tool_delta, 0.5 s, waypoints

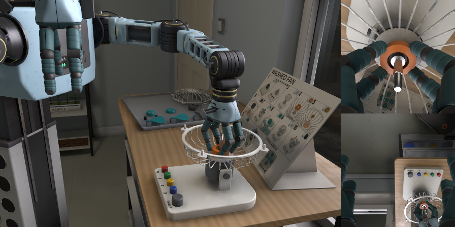R -174 112 486, 0 100 0, -25 0 97, 112, tips 19 -66 131, 19 66 131, -19 66 131, -19 -66 131. L 137 351 702, 1 100 0, -60 1 80, 25, tips 19 21 131, 19 -21 131, -19 -21 131, -19 21 131. Base. Camera 483, 0 34 94, 100 -1 0

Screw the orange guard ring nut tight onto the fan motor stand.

R501499500500500500500i500500500 L502500499500500501512t500506501i500494500m500494500r500506500 B500500500
